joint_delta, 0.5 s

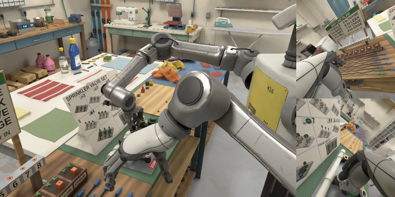R joints 90 44 -104 78 -85 99 -15, 593 -238 928, -1 0 -100, -45 -89 0, 33, tips 15 26 134, 26 75 135, 7 75 135, -11 43 71. L joints 56 86 -32 133 75 -84 62, 560 335 1178, 0 0 -100, -100 0 0, 104, tips 9 10 133, 25 -112 135, 7 -113 135, -11 -113 131. Torso joints 736. Base. Camera 560 716 1567, -4 -89 -46, -100 4 1

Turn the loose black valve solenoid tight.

R557587459759210314156501t500499500i500499500m500500500r500500499 B500500500
